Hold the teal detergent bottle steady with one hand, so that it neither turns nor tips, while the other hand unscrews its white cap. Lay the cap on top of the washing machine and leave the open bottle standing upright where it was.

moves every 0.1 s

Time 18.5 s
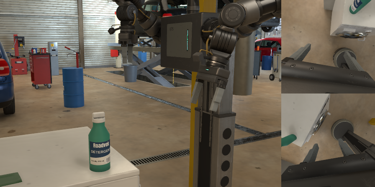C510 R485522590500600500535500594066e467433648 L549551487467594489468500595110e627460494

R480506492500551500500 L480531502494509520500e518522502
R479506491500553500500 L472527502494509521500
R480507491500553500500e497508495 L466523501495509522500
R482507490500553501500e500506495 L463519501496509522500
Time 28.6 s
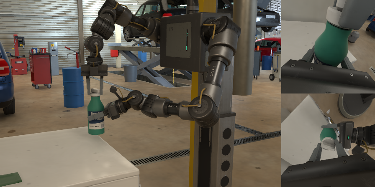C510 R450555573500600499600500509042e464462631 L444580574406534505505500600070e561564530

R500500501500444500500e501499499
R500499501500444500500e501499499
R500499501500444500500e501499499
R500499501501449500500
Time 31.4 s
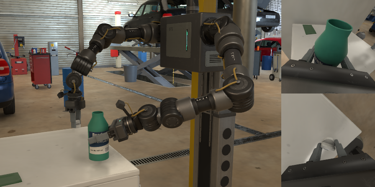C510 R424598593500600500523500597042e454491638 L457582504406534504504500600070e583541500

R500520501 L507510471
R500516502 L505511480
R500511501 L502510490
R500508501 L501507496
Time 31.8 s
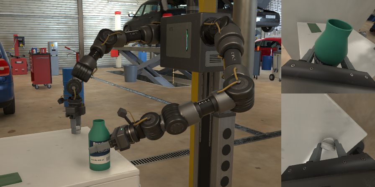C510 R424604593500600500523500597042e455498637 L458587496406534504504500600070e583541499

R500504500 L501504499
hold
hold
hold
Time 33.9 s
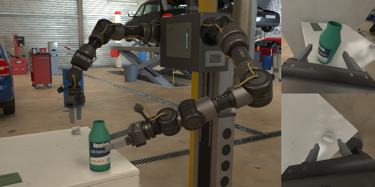C510 R424588593499600500523500597060e453483640 L475582495406534504504500600100e599535496

R500461500 L536486498
R499471500 L527490499
R500484500 L514495500
L505498500
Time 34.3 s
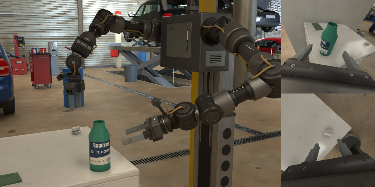C510 R424575593500600500523500597060e453473642 L486578495406534504504500600100e609527494

R499499501
hold
hold
hold
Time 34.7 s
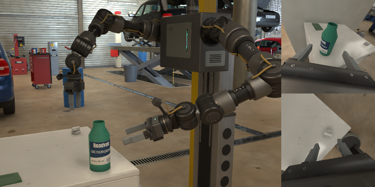C510 R423575593500600500523500597060e453473642 L487577495406534504504500600100e610527494

hold
hold
hold
hold
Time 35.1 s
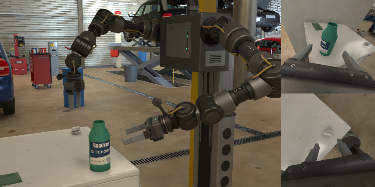C510 R423575593500600500523500597060e453473642 L487577495406534504504500600100e610527494

hold
hold
R500500500
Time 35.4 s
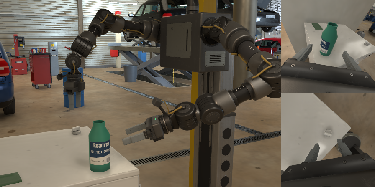C510 R423575593500600500523500597060e453473642 L487577495406534504504500600100e610527494

done
